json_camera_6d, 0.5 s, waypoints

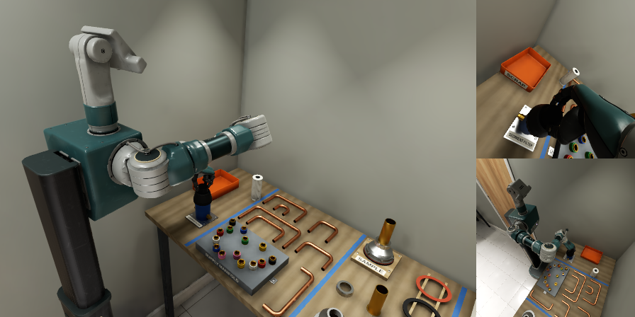R -153 119 1265, -5 89 45, 70 -29 65, 37, tips 13 22 124, 26 73 125, 6 74 125, -10 43 56, -22 42 51. Base. Camera 1711, 5 -88 -47
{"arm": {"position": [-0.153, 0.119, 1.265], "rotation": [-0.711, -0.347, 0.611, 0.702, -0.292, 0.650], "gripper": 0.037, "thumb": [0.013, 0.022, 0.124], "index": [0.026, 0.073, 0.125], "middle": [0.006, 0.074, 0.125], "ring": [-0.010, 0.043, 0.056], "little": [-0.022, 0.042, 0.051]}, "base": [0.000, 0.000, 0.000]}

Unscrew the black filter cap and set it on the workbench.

{"arm": {"position": [-0.153, 0.120, 1.260], "rotation": [-0.995, -0.013, -0.102, -0.084, -0.458, 0.885], "gripper": 0.022, "thumb": [0.017, 0.066, 0.105], "index": [0.021, 0.049, 0.118], "middle": [0.006, 0.051, 0.116], "ring": [-0.010, 0.044, 0.056], "little": [-0.022, 0.042, 0.051]}, "base": [0.000, 0.000, 0.000]}
